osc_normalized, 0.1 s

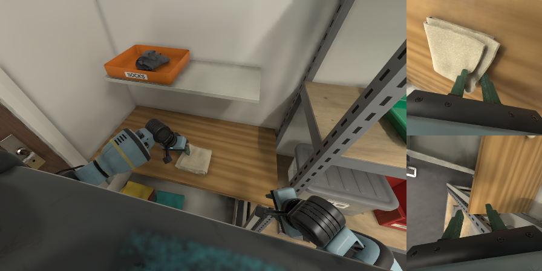R 331 -146 903, 44 13 -89, 79 42 45, 48. L 503 224 839, 30 -29 -91, 2 95 -30, 30. Base. Head 15 47. Camera 85 20 1443, 66 18 -73, 26 -97 0

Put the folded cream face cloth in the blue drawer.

[0.000, 0.000, 0.000, 0.000, 0.000, 0.000, 0.13, -0.011, 0.043, 0.012, 0.059, -0.012, 0.008, 0.45, 0.000, 0.000, 0.000, 0.000, 0.000]
